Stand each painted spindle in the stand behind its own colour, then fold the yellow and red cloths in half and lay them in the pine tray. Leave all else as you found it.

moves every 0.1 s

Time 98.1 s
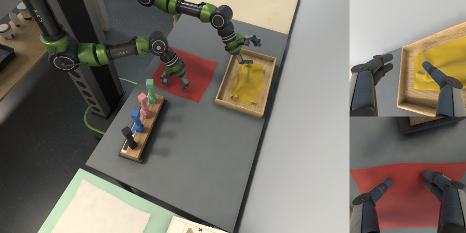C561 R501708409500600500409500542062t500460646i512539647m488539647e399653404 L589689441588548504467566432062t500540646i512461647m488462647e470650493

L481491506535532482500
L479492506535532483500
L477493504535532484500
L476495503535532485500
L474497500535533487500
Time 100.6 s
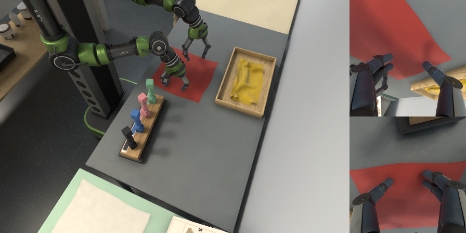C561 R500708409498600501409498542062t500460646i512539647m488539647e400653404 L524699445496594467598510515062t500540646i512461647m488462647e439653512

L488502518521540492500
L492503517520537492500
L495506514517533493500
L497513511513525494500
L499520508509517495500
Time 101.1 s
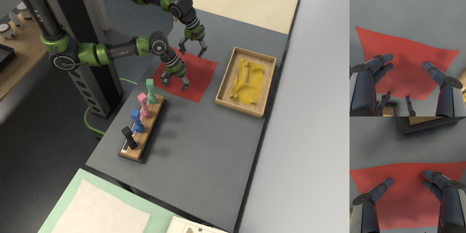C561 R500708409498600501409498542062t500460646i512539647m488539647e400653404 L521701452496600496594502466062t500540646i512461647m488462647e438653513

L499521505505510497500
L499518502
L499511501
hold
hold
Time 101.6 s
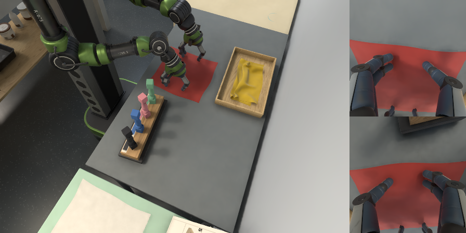C561 R500708409498600501409498542062t500460646i512539647m488539647e400653404 L521708454499600501591502458062t500540646i512461647m488462647e437653514

hold
hold
hold
hold
L500500500
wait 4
R499502500 L499502499
R498504501 L499505498
L499506498
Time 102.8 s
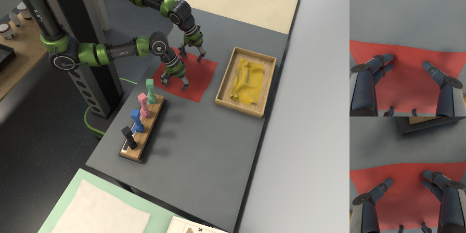C561 R500709409498600501409498542062t500460646i512539647m488539647e400653404 L521709453499600501591501458062t500540646i512461647m488462647e438653514

R498501501 L499505499
L499503500
R499500500
R500501500 Lt500501500
R500502500
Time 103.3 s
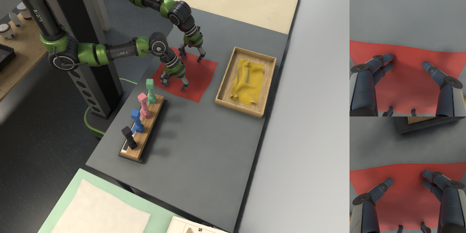C561 R500710409498600501409498542062t500460646i512539647m488539647e399653404 L521710453499600501591501458061t500540646i512461647m488461647e438653514

hold
Lm500499500
Lt500501500
hold
hold
R500501500t500499500
Li500499500
R499502500
hold
hold
Lt500502500
Rt500498500 Lm500499500
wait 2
R500501500t500508500i500492500m500492500 Lt500492500i500508500m500508500
Rt500503500i500498500m500498500 L499501500t500497500i500502500m500502500
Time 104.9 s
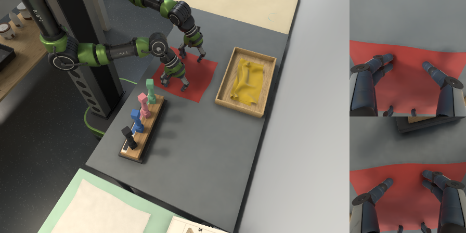C561 R500710409499600501409499542060t500461645i512538647m488538647e399653404 L521710453499600501591501458061t500540645i512462646m488462646e438653514

Rt500510499i500493499m500493499 Lt500491499i500507500m500507500
Rt500516497i500489498m500488498 Lt500485497i500512498m500512498
Rt500517497i500488498m500487498 Lt500484497i500513498m500513498
Rt500515497i500488498m500488498 Lt500486497i500513498m500513498
Rt500511498i500489499m500489499 Lt500489498i500512498m500511498
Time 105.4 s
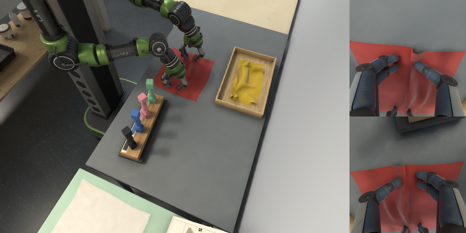C561 R500710409498600501409498542028t500479642i512525645m488524645e399653404 L521710453499600501591502458031t500522642i512474645m488475645e438653514

Rt500509499i500490499m500490499 L499500500t500491499i500511499m500509499
Rt500507499i500492499m500492499 Lt500493499i500509499m500508499
Rt500506499i500493499m500492499 Lt500494499i500507499m500507499
Rt500506499i500494499m500493499 L499499501t500494499i500506499m500507499
R499498500t500494504i500503503m500503503 L499498501t500495499i500506499m500506499
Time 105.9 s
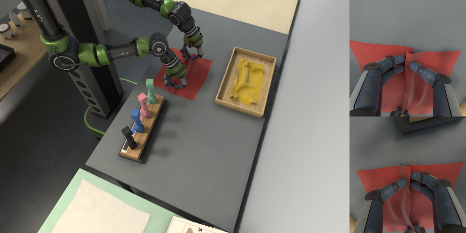C561 R500710409499600501409498542004t500490641i512512643m488512643e400653404 L521710453499600501591501458007t500511641i512487643m488487643e438653514

Rt500495504i500502503m500501503 Lt500495500i500505500m500505500
Rt500497504i500501503 L499498500t500496500i500505500m500504500
Ri500497501m500497501 Lt500496500i500504500m500504500
Rt500503500i500496500m500496500 Lt500495499i500505499m500505499
Rt500505500i500495500m500495500 Li500505499m500505499
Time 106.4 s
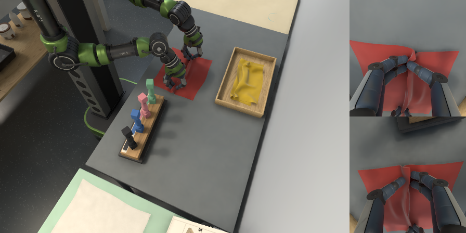C561 R500710409498600501409498542009t500486645i512513647m488512647e399653404 L521710453499600501591501458000t500507641i512492643m488491644e438653514

Ri500495500m500495500 Lt500495498i500505499m500505499
Rt500504500i500495500m500495500 Lt500494498m500506499
Rt500505500i500494500m500495500 Li500505499m500506498
Rt500505500i500494500m500494500 Lt500494498m500506498
Rt500505500i500496499m500494499 Lt500493497i500506498m500507497
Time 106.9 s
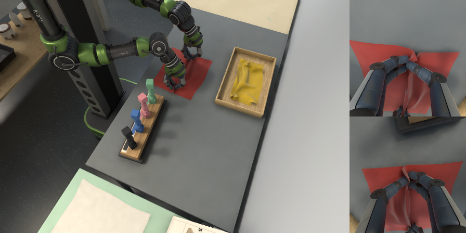C561 R500710409498600501409498542000t500492646i512509648m488507648e400653404 L521710453499600501591501458000t500505642i512493644m488493645e438653514

Rt500507500i500498499m500493499
Rt500508497i500492497m500493497
Rt500513493i500487495m500487494
Rt500518490i500483493m500483492
hold
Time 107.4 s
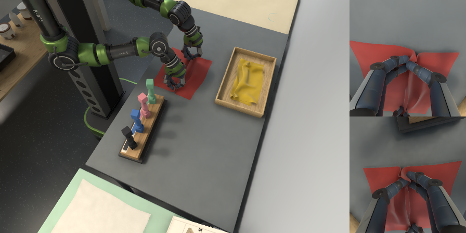C561 R500710409498600501409498541000t500493646i512506647m488507648e400653404 L521710453499600501591501458000t500505642i512494644m488493645e438653514

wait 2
L500497500
L499494500
L499492500
L499492500m500506498
Lt500500499i500501499m500501499
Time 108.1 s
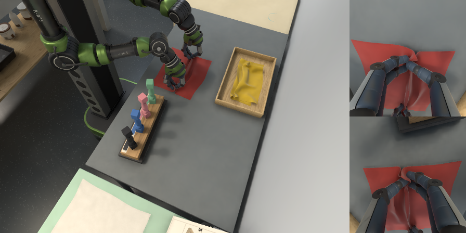C561 R500710409499600501409498541000t500493646i512506647m488506648e400653404 L521708453499600501591501458000t500505642i512493644m488494644e438653514

L500496500t500511502i500490501m500490501
Lt500519504i500483502m500483502
Lt500518504m500484502
hold
hold
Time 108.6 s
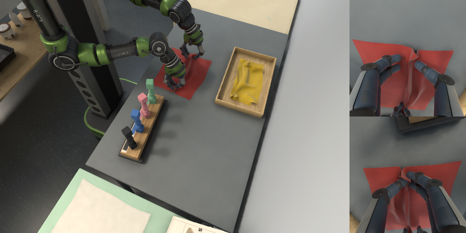C561 R500710409499600501409498541000t500493646i512506647m488506648e400653404 L521707453499600501591501458030t500524646i512477646m488477646e438653514

hold
L499500501
L497504502
L494507503
L494509502
L496508501
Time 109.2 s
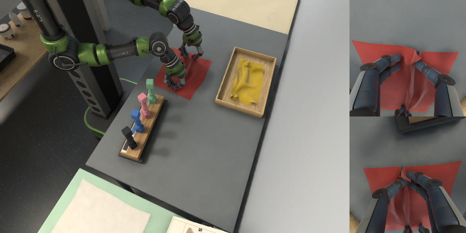C561 R500710409499600501409498541000t500493646i512506647m488506648e400653404 L519709454499600501591501458031t500525646i512477646m488476646e437653515

hold
hold
hold
Lt500497500i500503500m500504500
Lt500495498i500504499m500504499
Lt500489497i500508498m500508498
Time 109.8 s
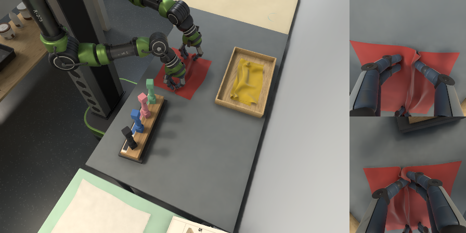C561 R500710409499600501409498541000t500493646i512506647m488506648e400653404 L520710454499600500591501458028t500523645i512479646m488479646e437652515

Lt500484495i500511497m500510497
Lm500509498
Lt500491497i500508498m500508498
Lt500494499i500506499m500506499
Li500505499m500505499
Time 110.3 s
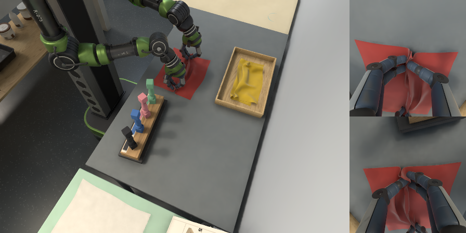C561 R500710409499600501409498541000t500493646i512506647m488506648e400653404 L519710454499600501591501458000t500507641i512490643m488490643e437653515

L500498500t500495499i500505499m500505499
Li500506499m500505499
Lt500494498m500505499
Li500507498m500506499
Lt500493497m500506498
hold
Lt500492497i500507497m500507497
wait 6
R499495501 L499494500
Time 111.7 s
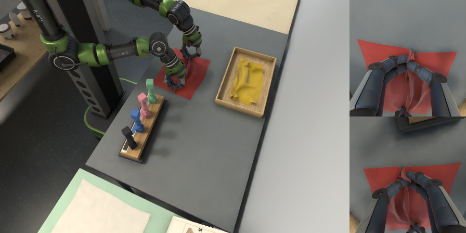C561 R500710409499600501409498541000t500493646i512506647m488506648e400653404 L519710454499600501591501458000t500507642i512490645m488491645e437653515

R499488501499500499500 L498486500
R499474502499500498500 L498473499500500499500
R499462502498500497500 L498460499499500497500
R499450503497500495500 L498450499498500495500
R499446502497500493500 L498445499497500493500
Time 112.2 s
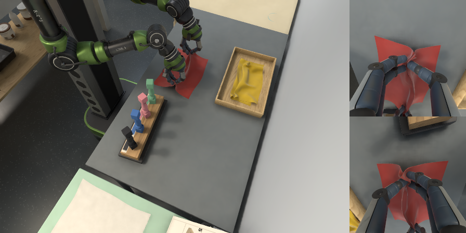C561 R500699409502600499409502541000t500493646i512505647m488506648e399653404 L519698453502600500591498458000t500507642i512490645m488491645e436652515

R500448502497500492500 L500448499497500492500
R504454500496500492500 L504453499496500492500
R517461497496500491500 L517461496496499491500
R531466494495500491500 L530467494495498491500i500508497
R544473491496499490500 L544473491495497490500
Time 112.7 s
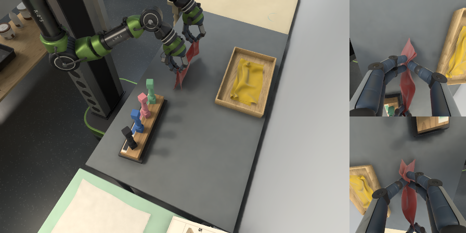C561 R504681409513599494410514541000t500493646i512505647m488506648e401653404 L522681452512599495590486459000t500507642i512491645m488491645e437653515

R552479490496499491500 L551479490495496491500
R556484489496499491500 L555484489495496491500
R557487488496499491500 L556487489495495492500
R557489488496499491500 L556490489495496492500
R557491488496499491500 L556491489495496492500
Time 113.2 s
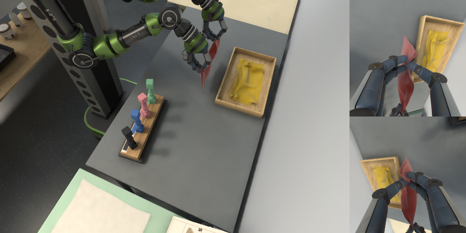C561 R529673404527596488412529538000t500493646i512505647m488506648e417653406 L547673447526596488590472466000t500507643i512491645m488491645e449653505

R557492488496499492500 L556493489496497492500
R558493488497499492500 L557493488496497492500
R558494488497499492500 L557495488497497492500
R558495488497499492500 L557495488497497492500
R557496489497498492500 L556496489497497492500
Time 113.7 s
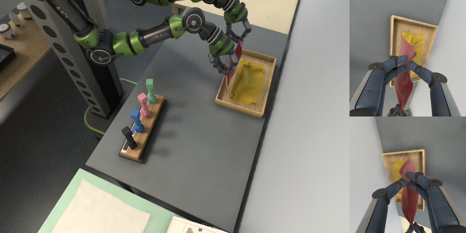C561 R552670399536592485415539536000t500493646i512505647m488506648e435648407 L569671443535592485588462471000t500507643i512491645m488491645e464652497

R557496489497498492500 L556496489497497492500
R556497488497499493500 L554497489496497493500
R553497489497499493500 L552497489496497493500
R546498491498499494500 L545498490497497494500
R537498492498499495500 L537498492497498495500
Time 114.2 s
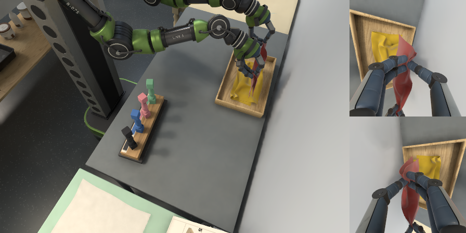C561 R578669394545587481419549532000t500493646i512505647m488506648e452640407 L595669438545587482585451478000t500508643i512491645m488492644e479647490

R527499494499499496500 L526498495
R518499496499499497500 L517498497498499497500
R509499498 L509498498
hold
R500499500500500499500
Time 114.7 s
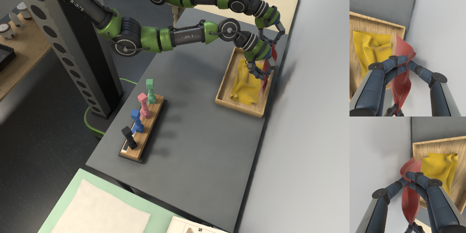C561 R586669392549585481420552531000t500493646i512505647m488506648e458636406 L603669436549585481583448480000t500508643i512491645m488492644e484644488

R499499500
hold
hold
hold
hold
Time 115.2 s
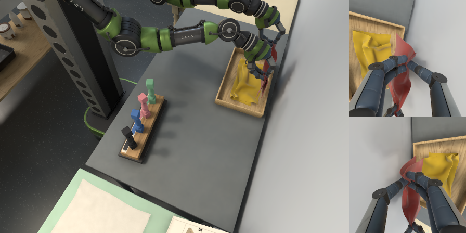C561 R586669392549585481421553531000t500493646i512505647m488506648e458636406 L603669436549585481583448480000t500508643i512491645m488492644e484644488

L498499500
hold
hold
hold
hold
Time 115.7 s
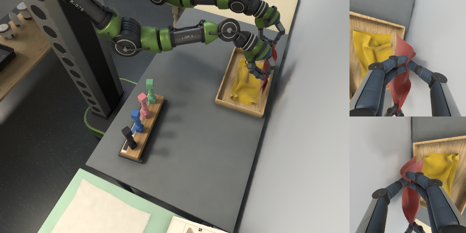C561 R586669392549585481421553531000t500493646i512505647m488506648e458636406 L603669436549585481583448480000t500508643i512491645m488492644e484644488

R499504500 L499505499
R500511499 L499512499
R500524499 L499524499500500501500
R499533499500500501500 L499533500501500501500
R497541500501500502500 L497541501501500502500
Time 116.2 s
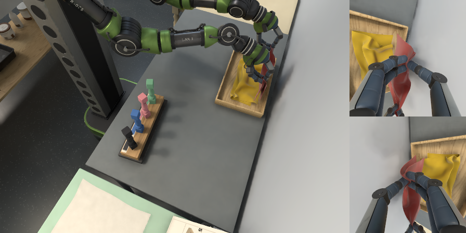C561 R586676392549585481421552531000t500493646i512505647m488506648e458636406 L603676436548586481583449480000t500508643i512491645m488492644e484644488

R494542501502500503500 L493543502501500503500
R488540504502500505500 L487540504502500505500
R482536506503500506500 L482536507503500506500
R476532509503500508500 L477531509503500508500
R473528510504500509500 L473528511503500509500
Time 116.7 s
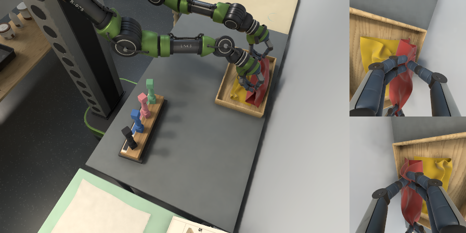C561 R583691394543588483418547532000t500493646i512505647m488506648e457637406 L599691438543589484586454479000t500508643i512491645m488492644e482645489

R471525511504500510500 L471525511504500509500
R471522511504500510500 L471523511504500509500
R473519510503500508500 L473519510503500508500
R477516508503500507500 L477515509503500507500
R483510506502500505500 L483510506502500505500
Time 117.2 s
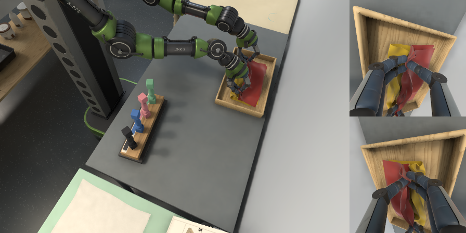C561 R571701398532594488412534534000t500493646i512505647m488506648e452640407 L588702442531594488591466477000t500507643i512491645m488492644e476648492

R488506504501500504500 L488506504502500504500
L494502502
R497501501
hold
L499499500
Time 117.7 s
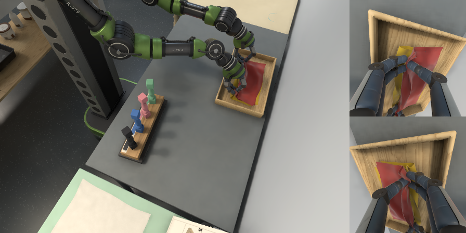C561 R567704400527596489411530535000t500493646i512505647m488506648e451641407 L584704444527596490593471476000t500507643i512491645m488492644e475648492

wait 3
Rt500515492i500488495m500486494 Lt500493497i500506498m500505498
Rt500503496i500500498m500498497 Lt500502500i500498500m500497500
Rt500487499i500514500m500513499 Lt500514503i500488502m500488502
Rt500481500i500520500m500519499 Lt500518503i500484502m500484502
Rt500481500i500519500m500519500 Lt500516502
Rt500490500i500510500m500511500 Lt500508501
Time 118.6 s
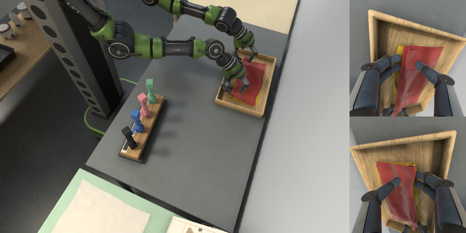C561 R567704400527596489411530535031t500475645i512523647m488523647e451641407 L584704444527596490593471476031t500525645i512477647m488477646e475648492

Rm500504500 Lt500503500
hold
R498497500 L498497500
R497491500 L497491501
R494480502 L495480502
R490466504 L490466504
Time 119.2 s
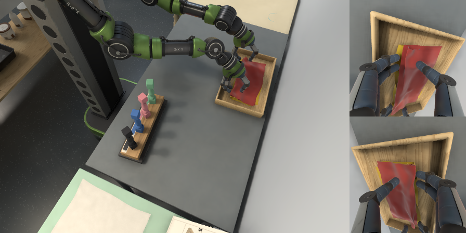C561 R567702400527596489411530535034t500474645i512525647m488525647e450641407 L584702444527596490593471476034t500526645i512475647m488475647e474649493

R483455507500501500500 L483455507
R473448511 L472448511
R465446515499501500500 L464446515
R459449517 L459449517
R459454517 L459455517
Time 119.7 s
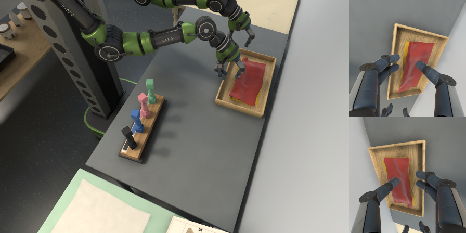C561 R556681404528595488412530535034t500474645i512525647m488525647e440646409 L573682449528595490593470476034t500526645i512475647m488475647e465651497

R463462515501500501500 L464462515
R470471511 L471471512
R479480507 L480480508
R487488504 L488487505
R493494502500499500500
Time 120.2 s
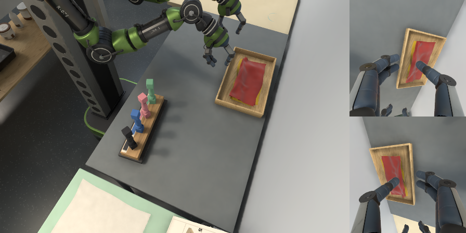C561 R545670409528595489411530535034t500474645i512525647m488525647e433649409 L562670453528596490593471476034t500526645i512475647m488475647e458653500

L497497501
hold
hold
hold
hold
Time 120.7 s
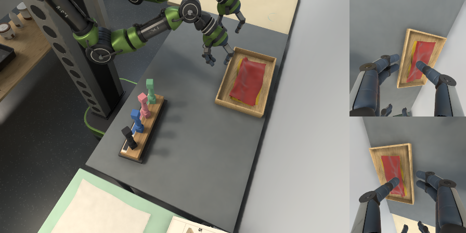C561 R544669409528595489411530535034t500474645i512525647m488525647e432649409 L561669454527596490593471476034t500526645i512475647m488475647e458653501

hold
hold
hold
hold
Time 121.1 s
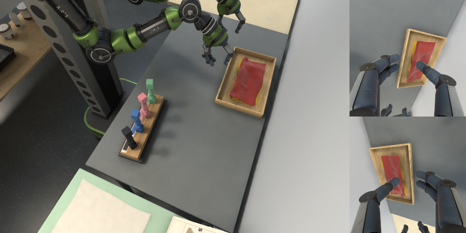C561 R544669409528595489411530535034t500474645i512525647m488525647e432649409 L561669454527596490593471476034t500526645i512475647m488475647e458653501

hold
hold
hold
R499499500
done
